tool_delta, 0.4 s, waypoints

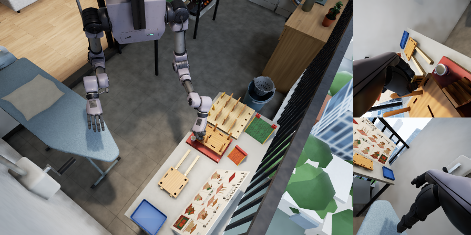R -355 1121 633, 0 91 -41, 32 -39 -87, 96, tips 15 -12 123, 26 105 124, 5 106 125, -16 106 122, -40 102 103. L 230 1278 648, 40 86 -32, 64 -1 77, 1, tips 15 -38 124, 21 -55 125, 5 -54 125, -12 -43 56, -28 -40 51. Base. Camera 1381, 5 85 52, 100 -6 0

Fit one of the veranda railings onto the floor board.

R500500500t500500500i500500500m500500500r500500500l500500500 L502500506501495504499t501490496i499506498m500505497r500501500l500500500 B500500500
